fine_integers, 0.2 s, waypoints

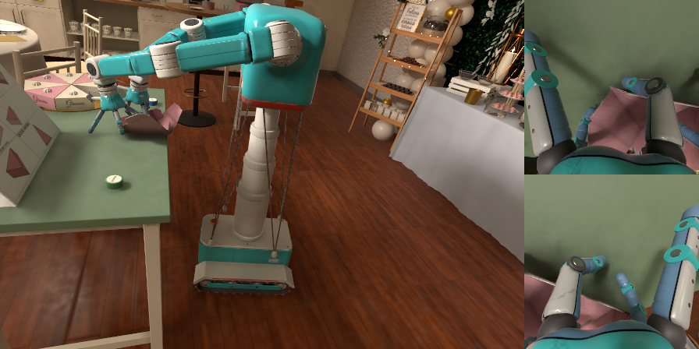R 520 9 817, 16 -17 -97, -73 -68 0, 22, tips 0 -18 123, 95 0 109, 0 18 123, -99 0 106. L 542 139 820, -20 1 -98, 41 -91 -9, 57, tips 0 28 123, 96 0 109, 0 -42 123, -96 0 109. Base. Camera 178 1215 1346, -14 -84 -52, -99 7 15
51962,937,81706,27791,-12039,3362,2209,0,-1778,12342,9542,0,10932,0,1770,12282,-9871,0,10616,54200,13939,82024,-30020,-6569,2988,5662,0,2779,12350,9597,0,10883,0,-4223,12309,-9628,0,10854,0,0,0

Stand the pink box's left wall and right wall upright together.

52086,603,80888,27408,-11968,4053,2169,0,-1772,12263,9669,0,10785,0,1800,12294,-7471,0,12216,54217,13845,82080,-30015,-6560,3190,4833,0,2379,12250,9617,0,10869,0,-3623,12309,-9568,0,10850,2,0,-1
